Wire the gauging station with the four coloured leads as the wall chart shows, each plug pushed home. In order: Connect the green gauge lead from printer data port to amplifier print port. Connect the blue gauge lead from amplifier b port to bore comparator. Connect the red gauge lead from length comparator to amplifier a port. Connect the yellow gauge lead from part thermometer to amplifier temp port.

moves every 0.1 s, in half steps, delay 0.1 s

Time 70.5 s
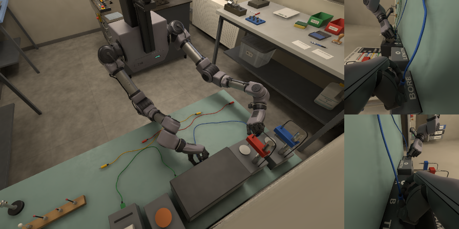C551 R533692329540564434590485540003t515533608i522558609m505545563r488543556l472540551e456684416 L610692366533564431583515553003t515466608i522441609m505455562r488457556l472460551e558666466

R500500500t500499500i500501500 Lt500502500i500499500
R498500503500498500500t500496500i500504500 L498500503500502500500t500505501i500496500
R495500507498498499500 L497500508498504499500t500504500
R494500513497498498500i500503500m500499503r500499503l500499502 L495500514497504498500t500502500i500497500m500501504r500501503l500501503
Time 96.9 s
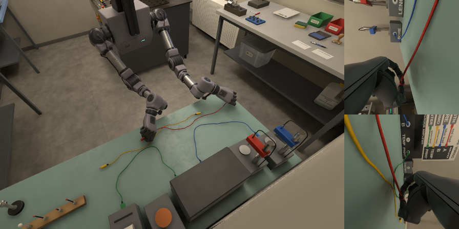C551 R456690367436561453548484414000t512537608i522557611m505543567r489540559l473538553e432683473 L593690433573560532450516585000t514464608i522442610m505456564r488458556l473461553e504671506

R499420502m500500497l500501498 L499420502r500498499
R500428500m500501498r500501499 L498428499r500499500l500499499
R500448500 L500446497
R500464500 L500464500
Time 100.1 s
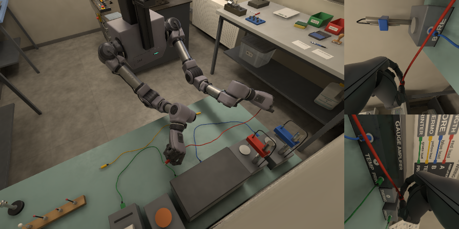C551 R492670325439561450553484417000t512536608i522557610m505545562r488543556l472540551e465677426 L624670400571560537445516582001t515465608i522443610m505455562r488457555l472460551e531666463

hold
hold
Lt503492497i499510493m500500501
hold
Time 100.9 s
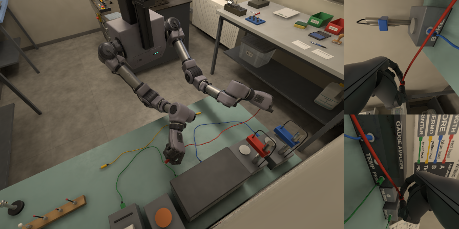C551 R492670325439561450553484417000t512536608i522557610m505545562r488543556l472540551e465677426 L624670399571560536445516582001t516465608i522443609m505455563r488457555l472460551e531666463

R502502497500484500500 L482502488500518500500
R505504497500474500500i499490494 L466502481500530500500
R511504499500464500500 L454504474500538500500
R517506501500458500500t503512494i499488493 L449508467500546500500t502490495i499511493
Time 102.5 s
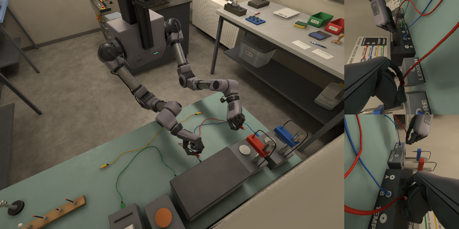C551 R529680337524561424597484518000t506540606i521554610m505545562r488543556l472540551e459685430 L582680369553560440566515573001t514465608i522443609m505455563r488457555l472460551e524679470

R571520536502464501500 L459520475500542503500
R556516529502472501500 L469518481502532501500
R537512521503482500500 L482510488502520501500
R517506511501490498500t513517490i499484487 L489508494502510501500t506481490i499519486
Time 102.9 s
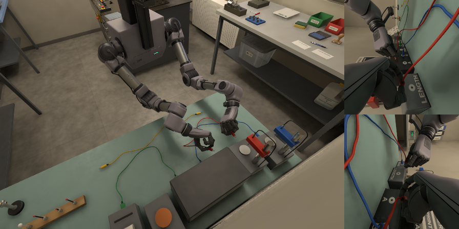C551 R543683344541561432590485541000t506540606i521554610m505545562r488543556l472540551e462682429 L573683363535560428584515553001t514465608i522443609m505455563r488457555l472460551e529675468

R505502504t512515492i499486489r500500499 Lt505486493i499515489m500500499l500499499
R500500500t512510495i499490493m500500499r500501499l500501499 Lt504491496i499511493m500499498r500499499
Rt511507497i499492495 Li499510493m500500499
Lr500500501
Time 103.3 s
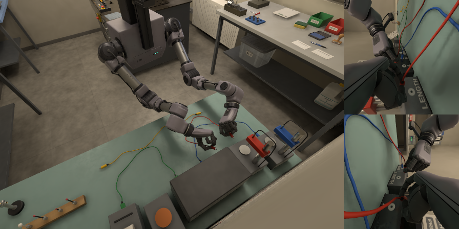C551 R544684345543561434589484543000t509539607i522556610m505545562r488544555l472541551e462681428 L572684363532561427585515550001t515465608i522443609m505454562r488456555l472459550e529675468

Ri499490493m500500501r500499500 Ll500501500
hold
hold
hold
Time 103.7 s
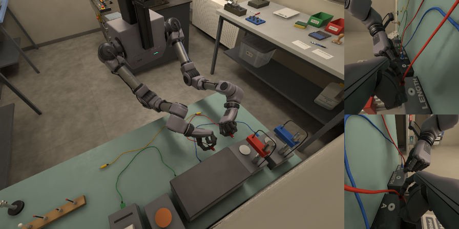C551 R544684345543561434589484543000t513536608i522557610m505545562r488543555l472541550e462681428 L572684363532561427585515551001t516465608i522443609m505455562r488457556l472460550e529675468

R501508498505504504500 L501506498
R501516496512508507500 L501514496500498500500
R502526494518512509500 L502524494500496500500
R503530492521514512500 L503530492500496500500
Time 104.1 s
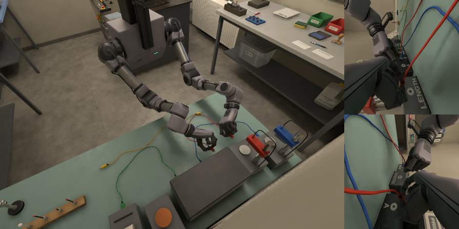C551 R544686344539566436591485539000t513536608i522557610m505545562r488543555l472541550e463680427 L572686362533561428584515551001t516465608i522443609m505455562r488457556l472460550e529675468

R505530491521514512500 L505530491500496500500
R506524489517510511500t504512493i499488492l500499501 L506522489500496500500
R504512488509506507500t504515492i499486491r500500501 L504510488
R505506491t503510495i499490494 L504506488
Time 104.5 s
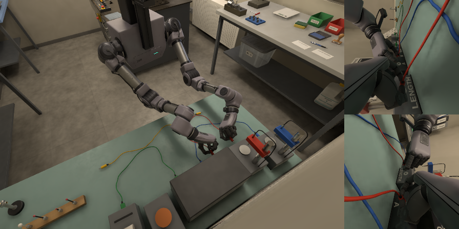C551 R545693343527577443595488529000t513536608i522557610m505545562r488543555l472541551e466675424 L573692360535561429583515554001t516465609i522443609m505455562r488457556l472460550e529674468

R505502494 L503502490
R507500495 L503500492
R505498494497500498500 L503498492
R503498492492500494500 L502498494
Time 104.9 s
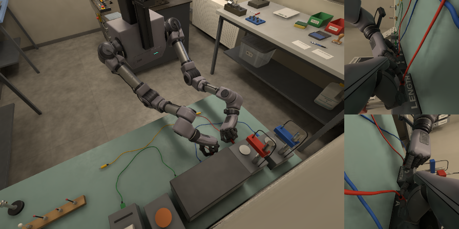C551 R546693341527578443595488528000t512537607i522557610m505545562r488543556l472540551e466674423 L574692358535561429583515554001t516465609i522443609m505455562r488457556l472460550e530672466

R499500494489500494500 L502500497
R498498496489500494500 L505500497
R501498496488500493500 L505498497
R504496495488502493500 L504498495t502489495m500500501l500500501
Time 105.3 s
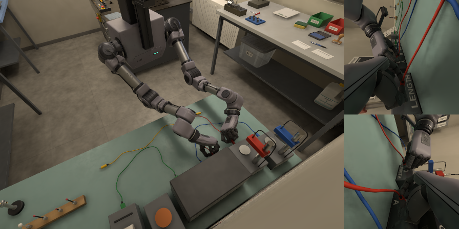C551 R546693340530572438595486529000t512536608i522557610m505545562r488543556l472540551e465677425 L575692357535561429583515554001t516465609i522443609m505455562r488457556l472460550e531671466

R504494495488502493500 L503498492t502487494i499512492
R503496492488500493500t504512494i499488492 L505496491t502489495i499510494
R503496492491500495500t505514493i499486491 Lt502487494i499512492
Rt505517491i499484489 Lt503485493i499514491
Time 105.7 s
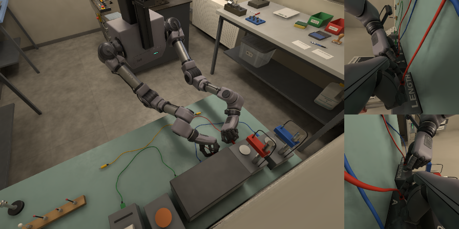C551 R547693340533565432594484530000t512536607i522557610m505545562r488543556l472540551e464679427 L575692357535561429583515554001t516465608i522443609m505455563r488457556l472460551e531670466

Rt505519489i498482487 Lt503483491i499516489
Rt506521488i499480486 Lt503481489i498518487
Rt506521487i498479485 Lt504479488i499519486
hold
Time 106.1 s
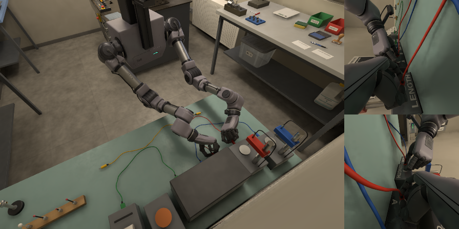C551 R547693340533565431594484530000t512537607i522557610m505545562r488543556l472540551e464679427 L575692357535561429583515554001t516465608i522443608m505455563r488457556l472460551e531670466

hold
R506492487 L506496487
R509492482 L509494482
R513490477 L512492479
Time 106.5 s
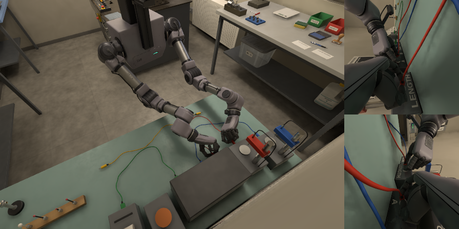C551 R547693339533565432594484530000t511537607i522557610m505545562r488543556l472540551e464678426 L575692357535561429583515554001t516465608i522443608m505455563r488457556l472460551e532668465

R514488476 L511492476
R513486477 L511492476
R511486476 L513490477
hold
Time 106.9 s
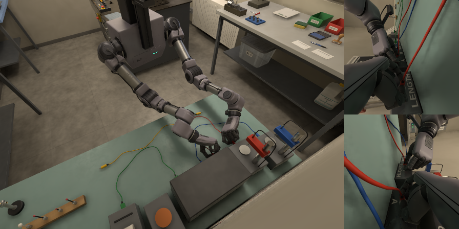C551 R548693338533565432594484530000t511537607i522556610m505545562r488543556l472540551e465677425 L576692355535561429583515554002t516465608i522443608m505455563r488457556l472460551e533666464

Lt503478487i499519487
hold
hold
hold
R505494491500500500500t504511495i499489494 L505494491t501488495i499510495
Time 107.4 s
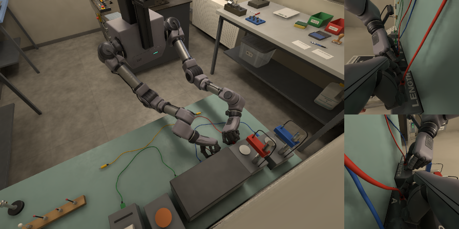C551 R548693338533565432594484530000t511537607i522556610m505545562r488543556l472540551e465677425 L576692355535561429583515554002t516465608i522443608m505455563r488457556l472460551e533666464

R502498497t501500500i500499500 L502498497500500500500t501500500i500501500
R501500498t500499500i500501500 L501500498t500501500i500499500
Rt500499500 Lt500501500
R500500497502500501500t500499500i500501500 Lt500501500i500499500
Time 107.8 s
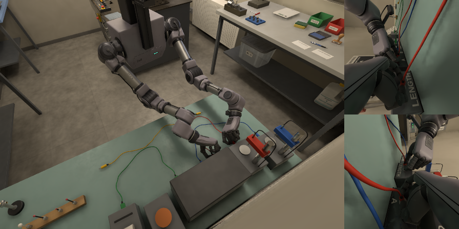C551 R548693338533565432594484530002t511535607i522557610m505545562r488543556l472540551e464678426 L576692355535561429583515554003t516467608i522442609m505455563r488457556l472460551e532667464

Rt500499500i500501500 Lt500502500i500499500
Rt500495500i500505500 L500500500t500504500i500496500
Rt503494501i501507499m500499505r500498504l500499504 Li500497500
Rm500499506r500497506l501498505 Lt500502500i500497500m500501503r500501503l500501502
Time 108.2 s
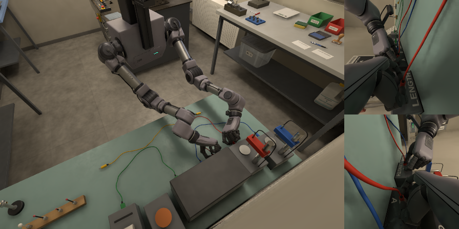C551 R548693338533566432594484530008t511531607i522562610m505545564r488542557l472540552e464678426 L576692355535561429583515554008t516470608i522439609m505455563r488457556l472460551e532667464

R500500503t503499501i500502500m500500506r500498507l501498506 L499498502i500498501m500501506r500503506l500501504
R498492506t502500500i500499500m500500506r500499506l500499504 L498490506m500500506r500503507l500501504
R493480509m500499505l500500503 L497480510t499500500m500500506r500502506l500501505
R484464518t501500500m500499504l500500502 L495466519m500500505l500501504
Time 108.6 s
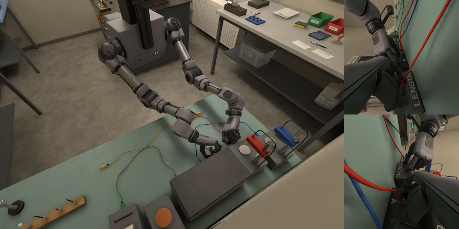C551 R547691339533566432594484530010t515529608i522564610m505544572r489540565l473538558e464678427 L576690356535561429583515554009t516471608i522437609m505456570r489460563l473461556e531669465

R476452524 L495454529m500501504r500500502l500501503
R468450528 L497454539l500501502
R463456527 L502458540r500500501
R469466519 L504470531m500500501
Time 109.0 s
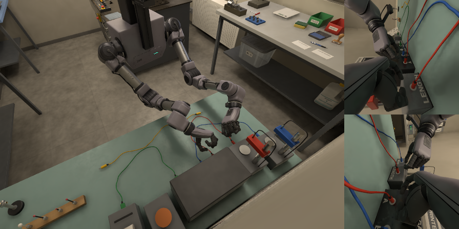C551 R540681345533565432594484530009t515529608i522563610m505543574r489540566l473538559e464681431 L575680364535561429583515554009t515471608i522437609m505457573r489460565l473463559e530674468

R480478512 L504480521
R491490505 L503492510
R496498502 L500496503
hold
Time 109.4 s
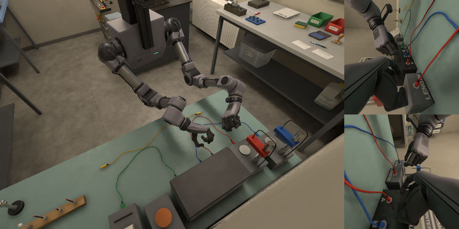C551 R537678346533566432594484530009t515529608i522563610m505543574r489540566l473538559e464682432 L575678367535561429583515554009t515471608i522437609m505457574r489460566l473463559e530675469

hold
hold
B498498499
B491493497
R497500500 L497502500 B482485493
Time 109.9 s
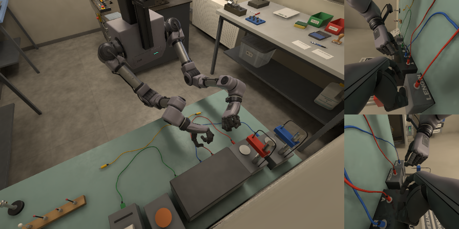C551 R536678346533566432594484530009t515529608i522563610m505543574r489540566l473538559e462682432 L574677366535561429583515553009t515471608i522437609m505457574r489460566l473463559e529675469

B473477489
B466470486
B460465485
B455461483
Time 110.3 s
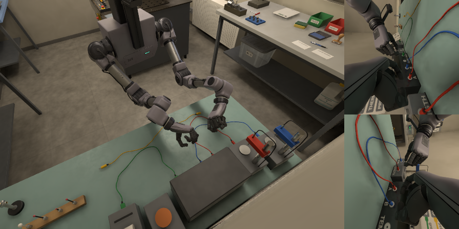C551 R511678347530566431595484526009t515529608i522563610m505543574r489540566l473538559e441682436 L550677366532561428585515550009t515471608i522437609m505457574r489460566l473463559e509675470

B451458481
B450457480
B453459481
B455462483
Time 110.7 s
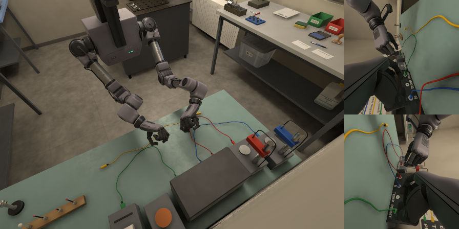C551 R474678350526566429597484520009t515529608i522563610m505543574r489540566l473538559e409682443 L513678367527561426588515545009t515471608i522437609m505457574r489460566l473463559e480675473

B460466485
B467471487
B476479490
B483486493
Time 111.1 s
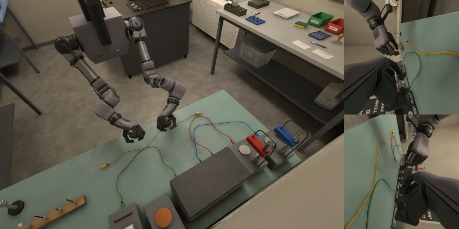C551 R448678354523566428597484516009t515529608i522563610m505543574r489540566l473538559e388682449 L488678369524561425590516542009t515471608i522437609m505457574r489460566l473463559e459675476

B493494497
hold
hold
hold
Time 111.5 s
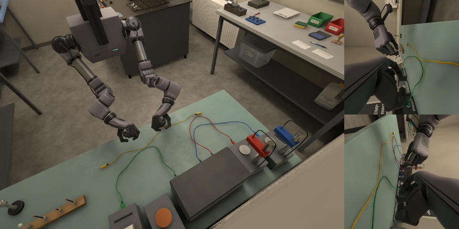C551 R446678354523566428597484516009t515529608i522563610m505543574r489540566l473538559e385682449 L486677368524561425590515541009t515471608i522437609m505457574r489460566l473463559e457675477

hold
hold
hold
hold
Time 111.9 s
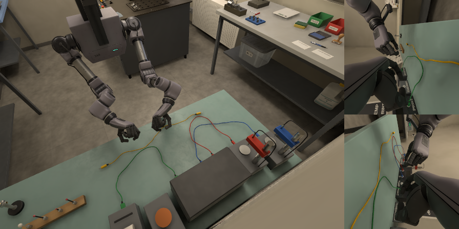C551 R446678354523566428597484516009t515529608i522563610m505543574r489540566l473538559e385682449 L486678369524561425590515541009t515471608i522437609m505457574r489460566l473463559e457675477

R489500491500506500500t500499500i500501500 L509500508500492500500t500501500i500499500
R473502482500516500500 L520502518500482500500
R454504471499526502500 L532504528500470500500i500499500
R443504462497534501500 L545506538500460500500
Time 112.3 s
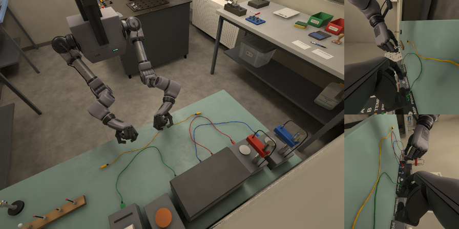C551 R440678350514566426599484505010t515528608i522564610m505543574r489540566l473538559e384683449 L491678372534561429584515553010t515471608i522436610m505457574r489460566l473463559e454679479

R436506458497540501500 L555506545500452500500
R436508458497544501500 L559508550500446500500
R439510458498548503500 L561510551500444500500
R444512461498548503500 L561512551500444500500
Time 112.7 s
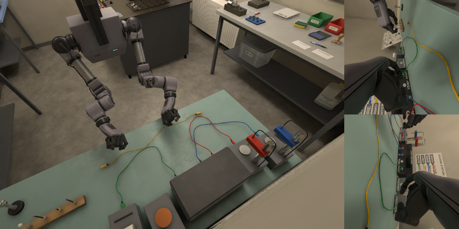C551 R425680341489565425595485474011t515528608i522564610m505543574r489540566l473538559e382684449 L504680384557562446558516580010t515471608i522436610m505457574r489460566l473463559e448686485

R452512468496548502500 L562514549501446498500
R459514472496548502500 L562514549501444498500
R466516476496546502500 L561518551501444498500
R469516478496546502500 L561518551501444498500
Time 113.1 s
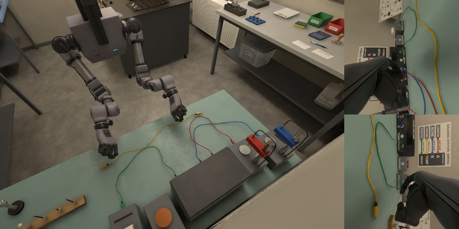C551 R414683334463563432581485443011t515528608i522564610m505543574r489540566l473538559e382683447 L518683396574562473521516596010t515471608i522436610m505457574r489460566l473463559e445689488

R476518482497546501500 L562520549501446498500
R481522485497546501500 L563522550500444500500
R487520490496544502500 L559522546500448500500
R492518493496538502500 L552520542501454498500
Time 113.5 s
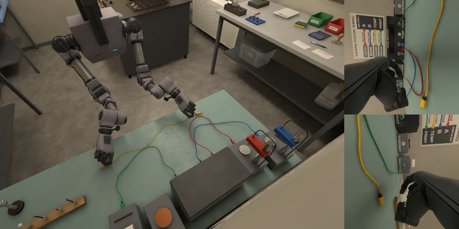C551 R409687332442562447557485419011t515528608i522564610m505543574r489540566l473538559e384679443 L531687408578563504482516597010t515471608i522436610m505457574r489460566l473463559e448690489

R498516496499530502500 L539516532501464498500
R498512499500520500500 L525510521501476498500
R498506499500510500500 L515506511
L505502503500496500500
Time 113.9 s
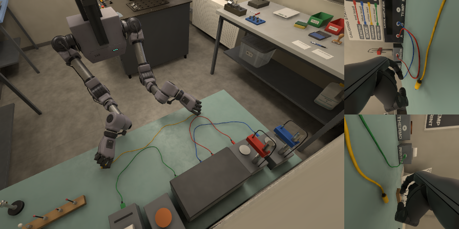C551 R408690331434561457543484411011t515528608i522564610m505543574r489540566l473538559e385674439 L538690414576562519464516592010t515471608i522436610m505457574r489460566l473463559e451689489

hold
hold
hold
R499506502 L499508502
R499516502 L498516503
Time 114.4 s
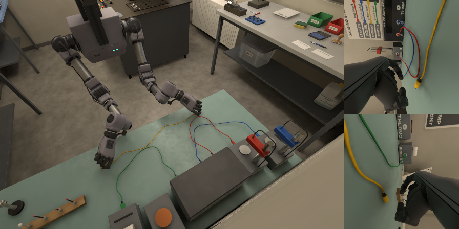C551 R408690331434561457543485411011t515528608i522564610m505543574r489540566l473538559e385674440 L538690414576562519464516592010t515471608i522436610m505457574r489460566l473463559e451689489

R497526501 L498526503502498501500
R498534499 L498534503
R500536500 L499536502
R500538500 L499538502
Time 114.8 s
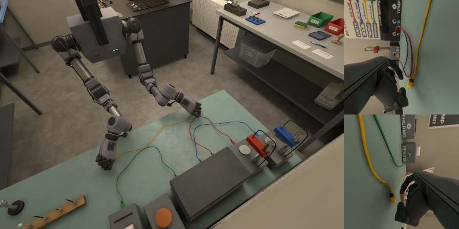C551 R408697331434561457543485411011t515528608i522564610m505543574r489540566l473538559e384676440 L537697414575562520463515592010t515471608i522436610m505457574r489460566l473463559e450691491

R500530500498502499500 L500528500
R500518500 L500520500
R500508500500500500500
hold
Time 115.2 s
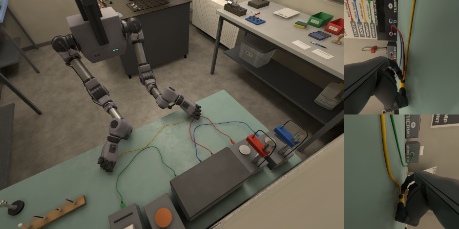C551 R408701331433561457542483411010t515528608i522563609m505543574r489540566l473538559e384676439 L537700414576562520463516592010t515471608i522437608m505457574r489460566l473463559e450691492

L496510502502498501500i500497502
Ri500502501
hold
Li500496502
Rt501500501
hold
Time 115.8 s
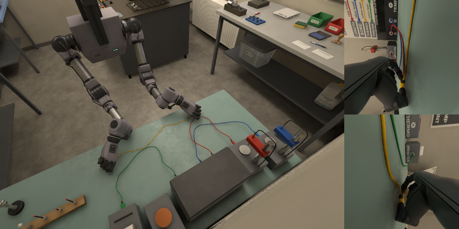C551 R408701331433561457542484411010t515529608i522564609m505543574r489540566l473538559e384676439 L537700414576562520462516591010t515472608i522437609m505457574r489460566l473463559e450691492

Rt501502501i500500501 Lt500498500i500499502
R499508502t500505500i499496501 Lt501495500i500503501
L499512502t500495500
Ri499495501 Lt500496500i500504501
R496508507t500502500i499495500 L497512505i500504501
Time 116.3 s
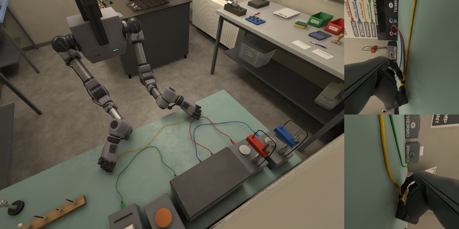C551 R408701331434561457542483411004t515533608i522560610m505543574r489540566l473538559e384676439 L538700413576562520462517591003t515467608i522440609m505457574r489460566l473463559e450691492

Rt500502500i499495500 Lt500498500i500499501
R496510507t500503500i499494500 Lt500497500
Rt501506497i499493496m500500499r500500499l500500499 Lt500501500i500501500
R496510507t503514492i499485490m500500497r500500497l500500497 Lt501494496i499509496m500500498r500500499l500500499
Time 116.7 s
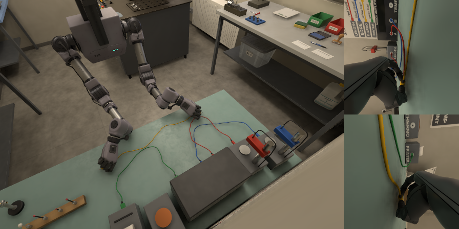C551 R408701331434561457542483411001t515535609i522557610m505543574r489540565l473538559e384676439 L538700413576562520462516591002t515465608i522440609m505457574r489460566l473463559e450691492

Rt504520487i499480484 Lt503485492i499516492m500500497r500500497l500500497
R496508507i499481486m500500497r500500497l500500498 L498510508t503480488i498521487m500500497
R496496507t504521487i498479485m500500497r500500497l500500498 L495498509m500500497r500500497l500500497
R496480507m500500497l500500498 L498482508t504480488m500500497r500500497l500500498
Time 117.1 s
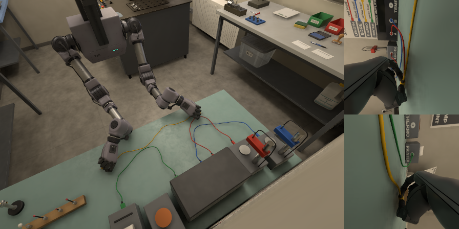C551 R408700331433561457542484411000t514536608i522557610m505544570r489540561l473538556e384676439 L537700414575562521462516591000t514464607i522442609m505457571r489460563l473463556e450691491

R496452507t505519489i499480486m500500497r500500497l500500498 L500454504t505479488i498521486m500500497l500500498
R499430506t505514493i499484489m500500497l500501498 L502430497t504483491i498518489m500500497r500500497l500500498
R497416510t505509496i499488493m500500497r500501497l500501498 L500416496t504487493i499514491m500500497l500499498
R491416516t504508496i499489493m500500497l500501498 L498416499t503491495i499510493m500500497r500499497l500499498
